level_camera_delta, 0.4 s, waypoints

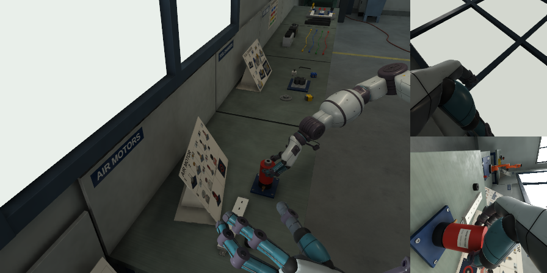R 266 877 1003, -72 66 24, -31 1 -95, 59, tips 22 18 153, 34 97 154, 10 97 154. L 84 402 330, -51 -17 84, 75 39 53, 119, tips 21 14 152, 30 -130 154, 6 -130 154. Base. Camera 1003, -1 58 82, 100 2 0

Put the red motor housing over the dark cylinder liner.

R500499497501524501485t501528495i498486498m499486497 L500500500 B500500500
